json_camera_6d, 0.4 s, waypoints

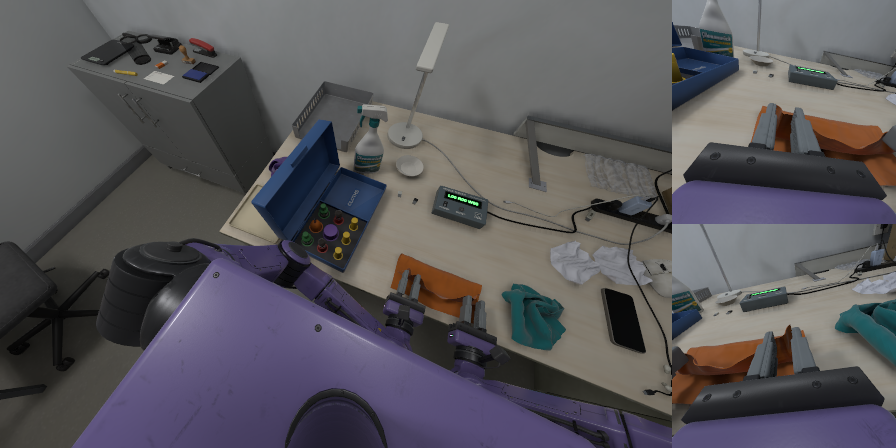R 378 219 616, 39 -76 52, 92 35 -18, 24. L 217 155 649, 39 -76 52, 92 34 -18, 24. Base. Head 25 62. Camera 697, 0 -47 -88
{"right": {"position": [0.378, 0.219, 0.616], "rotation": [0.046, -0.551, -0.833, 0.921, 0.346, -0.178], "gripper": 0.024}, "left": {"position": [0.217, 0.155, 0.649], "rotation": [0.042, -0.551, -0.833, 0.921, 0.344, -0.181], "gripper": 0.024}, "base": [0.000, 0.000, 0.000], "head": [0.435, 1.082]}

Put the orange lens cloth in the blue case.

{"right": {"position": [0.376, 0.223, 0.589], "rotation": [0.052, -0.574, -0.817, 0.921, 0.345, -0.184], "gripper": 0.024}, "left": {"position": [0.211, 0.158, 0.623], "rotation": [0.056, -0.584, -0.810, 0.921, 0.344, -0.184], "gripper": 0.024}, "base": [0.000, 0.000, 0.000], "head": [0.434, 1.082]}
